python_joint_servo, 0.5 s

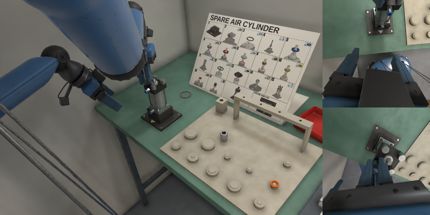R joints -44 34 57 0 -91 -165, 478 165 973, 0 -1 -100, 49 -87 1, 15. L joints 11 -29 121 18 -67 -37, 354 205 954, 46 -20 -86, -39 -92 0, 80. Torso joints 845. Base. Camera -8 -416 1431, 53 58 -61, 64 -75 -15
right.servo_j([-0.766, 0.590, 0.998, -0.005, -1.590, -2.886])
right.gripper.move(0.015)
left.servo_j([0.193, -0.510, 2.112, 0.312, -1.171, -0.650])
left.gripper.move(0.080)
torso.move(0.845)
base.move(0.000, 0.000, 0.000)

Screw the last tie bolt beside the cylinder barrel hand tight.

right.servo_j([-0.765, 0.590, 1.000, -0.003, -1.594, -2.361])
right.gripper.move(0.010)
left.servo_j([0.193, -0.511, 2.113, 0.313, -1.170, -0.651])
